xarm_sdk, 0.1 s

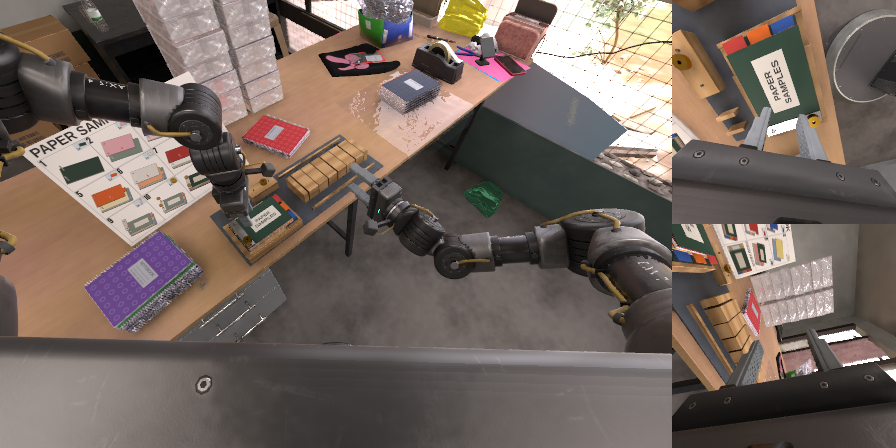R 554 -33 935, 73 68 0, 0 0 100, 60. L 486 236 866, 0 0 -100, -98 -19 0, 35. Base. Camera 118 1 1428, 52 1 -85, 2 -100 0
right.set_servo_cartesian([553.6, -33.1, 935.1, 90.0, -0.1, 132.8])
right.set_gripper_position(464)
left.set_servo_cartesian([485.6, 236.4, 866.1, 179.9, -0.1, -79.2])
left.set_gripper_position(274)
base.move(0.0, 0.0, 0.0)

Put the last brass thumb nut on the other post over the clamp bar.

right.set_servo_cartesian([554.0, -32.7, 934.8, 90.0, -0.1, 132.8])
left.set_servo_cartesian([507.7, 236.9, 865.9, 179.9, -0.1, -49.7])
